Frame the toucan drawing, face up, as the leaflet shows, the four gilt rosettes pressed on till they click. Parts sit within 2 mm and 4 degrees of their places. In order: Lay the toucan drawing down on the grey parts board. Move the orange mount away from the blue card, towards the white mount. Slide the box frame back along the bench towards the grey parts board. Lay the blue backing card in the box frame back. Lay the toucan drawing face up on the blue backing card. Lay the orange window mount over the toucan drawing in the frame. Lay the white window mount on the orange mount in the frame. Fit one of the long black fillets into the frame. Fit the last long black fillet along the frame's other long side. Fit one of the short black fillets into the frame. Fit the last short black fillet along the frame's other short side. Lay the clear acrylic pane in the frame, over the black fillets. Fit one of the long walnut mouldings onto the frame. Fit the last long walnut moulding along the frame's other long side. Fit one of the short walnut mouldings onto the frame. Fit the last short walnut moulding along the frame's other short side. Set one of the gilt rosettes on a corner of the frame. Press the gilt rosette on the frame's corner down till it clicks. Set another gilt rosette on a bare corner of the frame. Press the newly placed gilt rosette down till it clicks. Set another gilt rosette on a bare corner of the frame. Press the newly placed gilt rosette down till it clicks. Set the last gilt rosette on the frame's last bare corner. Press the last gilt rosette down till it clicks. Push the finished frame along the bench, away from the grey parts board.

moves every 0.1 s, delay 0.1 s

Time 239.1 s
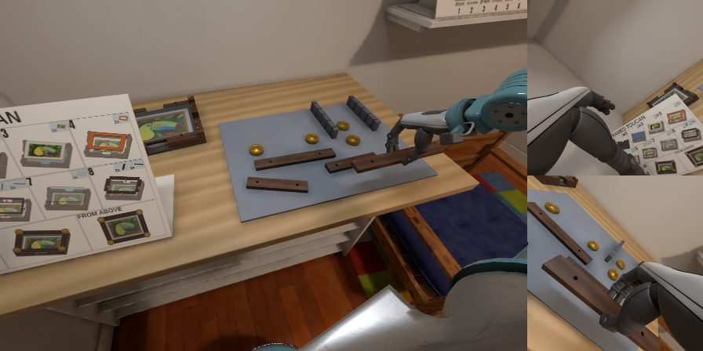C549 R579584347500600499473501596027t515525624i524567626m506568625e627527265 L423489271485595527544531416096t515512623i521394624m504394625e408473175 E472549

hold
hold
B504499504
B512495515
B525489529
B537484544
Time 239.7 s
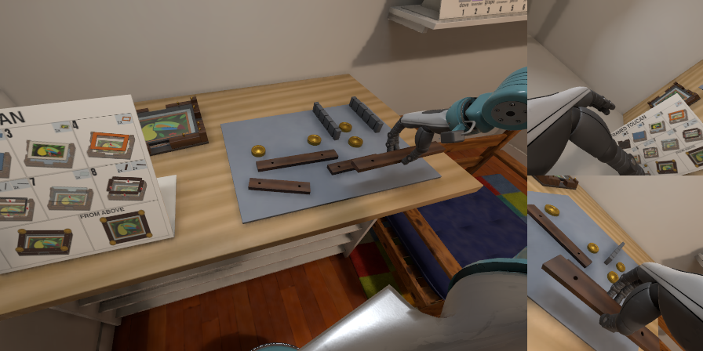C549 R579584347500600500473500596027t515525624i524567626m506568625e627527266 L423489271485595527544531416096t515512623i521394624m504394625e408473176 E472549

B547481555
B553479563
B557478567
B557478568
B553480563
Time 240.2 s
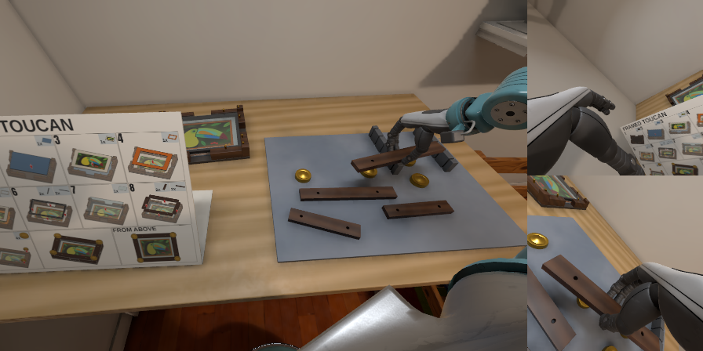C549 R579584347500600499473501596027t515525624i524567626m506568625e625527272 L423489271485595527544531416096t515512623i521394624m504394625e409473176 E472549

B546482555
R500498498 B536485544
B524490530
B512495515
hold
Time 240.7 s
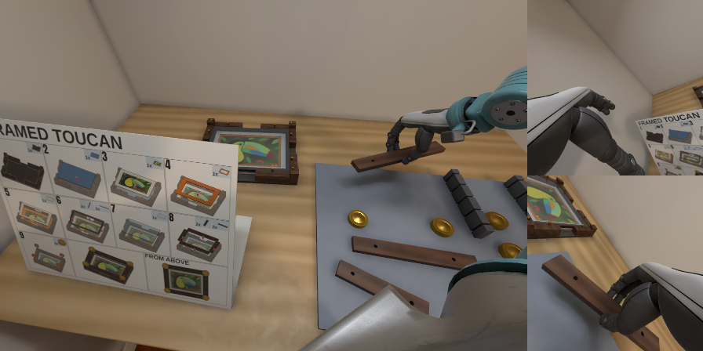C549 R579584347500600499473501596027t515525624i524567626m506568625e627527265 L423489271486595527544531416096t515512623i521394624m504394625e408473175 E472549

hold
hold
hold
hold
hold
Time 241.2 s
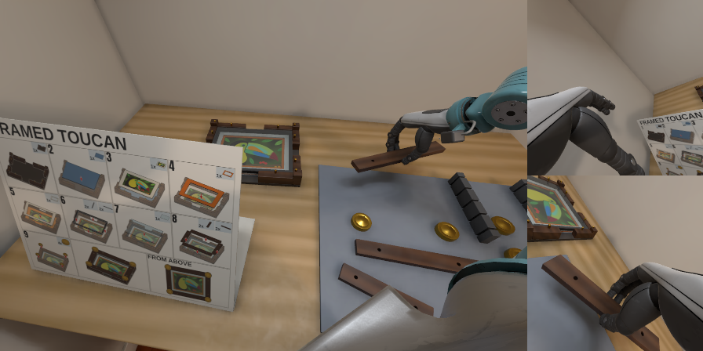C549 R579584347500600499473501596027t515525624i524567626m506568625e627527265 L423489271485595527544531416096t515512623i521394624m504394625e408473175 E472549

R493500504500501500500
R484500509500502500500
R471500516500503499500
R461500521500504499500
R455500524500505499500
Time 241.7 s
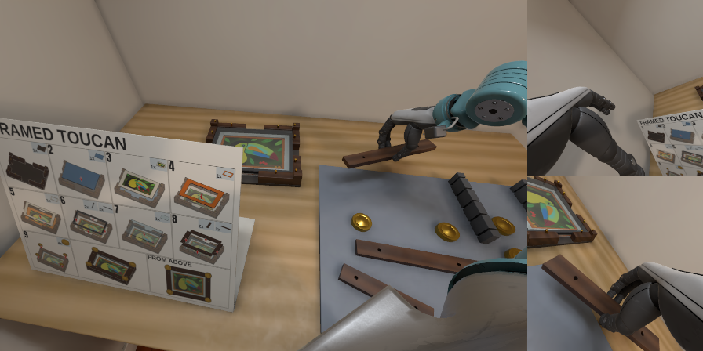C549 R570584352501600499477501597027t515525624i524567626m506568625e625529279 L423489271485595527544531416096t515512623i521394624m504394625e408473175 E472549

R454499525501505499500
R454499525501505499500
R454500525501505500500
R454500525501505500500
R454500525500505499500
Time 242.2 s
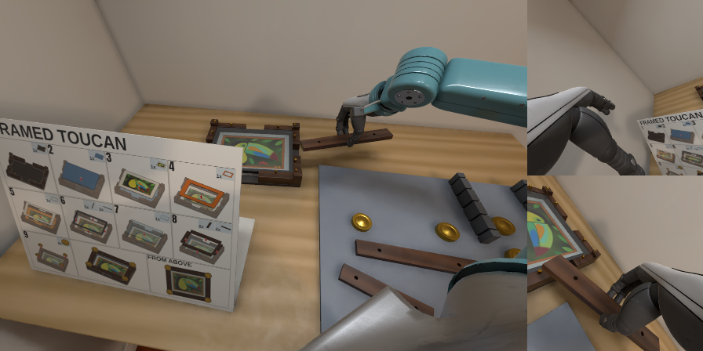C549 R548584364502600500485501599027t515525624i524567626m506568625e614534301 L423489271485595527544531416096t515512623i521394624m504394625e408473175 E472549

R454499525500505499500e459507541
R454500525501505499500
R455500525501505499500t501516496m500494498
R455502524501505499500
R455504524501504499500
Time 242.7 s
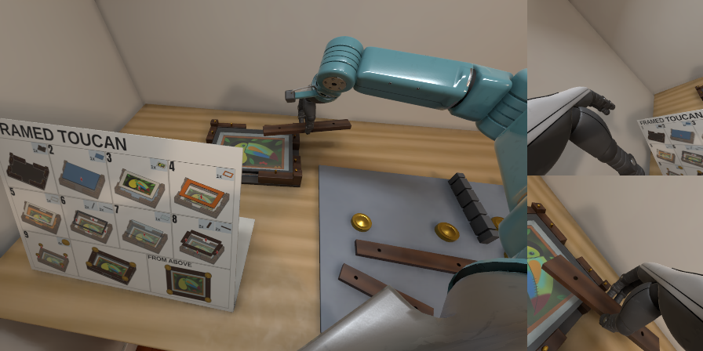C549 R522585379504600499495501600027t515525624i524567626m507568625e586540325 L423489271485595527544531416096t515512623i521394624m504394625e408473175 E472549

R455507524501504499500e449503520
R455509525501505500500e447502516
R457510524501505500500
R462510521501504500500
R468509518501503499500
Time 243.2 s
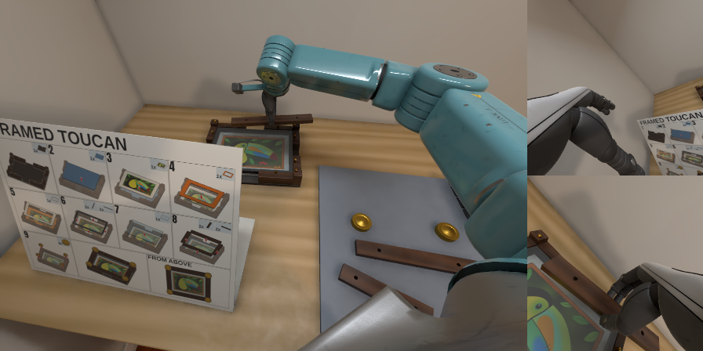C549 R498589391505600499504501600027t514525624i524567626m507568625e558542333 L423489271485595527544531416096t515512623i521394624m504394625e408473175 E472549

R478506513501502499500
R487504508501501500500
R495502504
R499501501
hold
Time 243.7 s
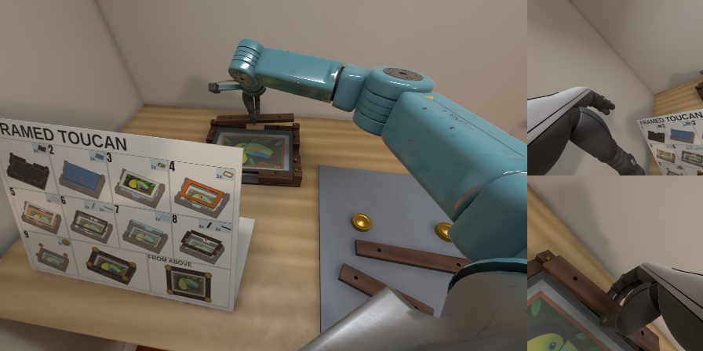C549 R490591396506600499507500600027t514525624i524567626m507568625e548543333 L423489271485595527544531416096t515512623i521394624m504394625e408473175 E472549

hold
hold
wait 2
R501500499
hold
R501500500500501500500
